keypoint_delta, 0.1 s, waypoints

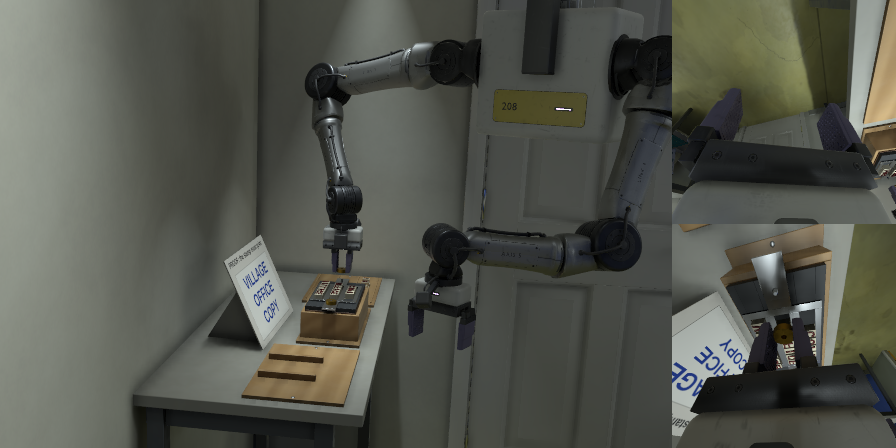R 32 481 1873, 0 100 0, 99 0 -16, 22. L 212 474 1353, 0 100 0, -79 0 62, 94. Base. Camera 612, 1 19 98, 100 -3 0

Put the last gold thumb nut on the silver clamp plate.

R502502533522500493478500511 L500499500 B500500500
